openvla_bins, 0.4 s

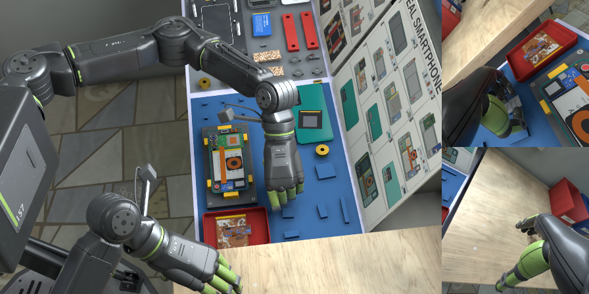R -34 221 1214, 9 61 79, 97 11 -20, 96, tips 15 -12 123, 21 106 124, 4 106 125, -13 107 122, -28 104 102. L 112 102 1506, 9 61 79, -3 -79 62, 12, tips 17 -28 106, 17 -67 108, 6 -43 74, -10 -40 66, -22 -39 60. Base. Camera 1264, -9 -61 -79

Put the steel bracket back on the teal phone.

128 128 128 128 128 128 255 128 128 128 128 128 128 128 128 128 128 128 128 128 128 128 128 129 128 128 128 128 25 128 126 128 128 131 128 128 128 128 128 128 128 128 128 128 128 128 128
